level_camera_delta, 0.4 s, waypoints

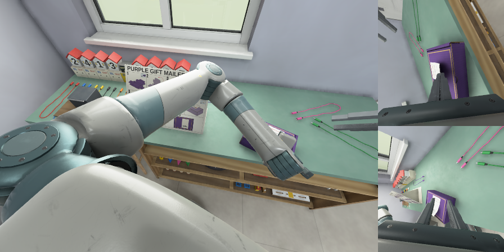R 588 461 341, -63 67 40, 56 74 -36, 40. L 370 553 313, 41 64 65, -35 77 -53, 0. Base. Head 31 54. Camera 1452, 0 82 58, 100 0 0

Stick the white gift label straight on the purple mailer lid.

R500500500500500499500 L499503499499499500515 B500500500 E498500
